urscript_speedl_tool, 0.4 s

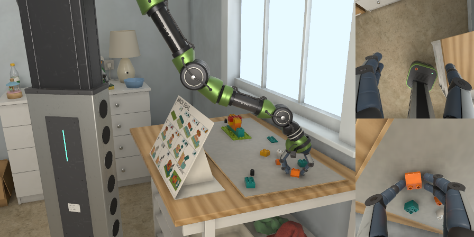R 428 605 1199, 2 99 16, -90 -6 43, 37, tips 0 -28 146, 12 26 146, -12 26 146. L -448 353 1764, -5 98 20, 100 6 -6, 126, tips 0 75 145, 12 -74 147, -12 -74 147. Base. Camera 634, -1 30 95, 100 4 0

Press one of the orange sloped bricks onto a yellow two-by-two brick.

speedl(in_tool([0.000, 0.000, 0.001, 0.00, 0.00, 0.00]), a=5) # right
rq_move(213) # right
set_thumb([0.000, 0.022, -0.008]) # right
set_index([0.000, -0.010, -0.004]) # right
set_middle([0.000, -0.009, -0.004]) # right
speedl(in_tool([0.000, 0.000, 0.000, 0.00, 0.00, 0.00]), a=5) # left
rq_move(0) # left
set_thumb([0.000, 0.000, 0.000]) # left
set_index([0.000, 0.000, 0.000]) # left
set_middle([0.000, 0.000, 0.000]) # left
set_base([0.000, 0.000, 0.000])
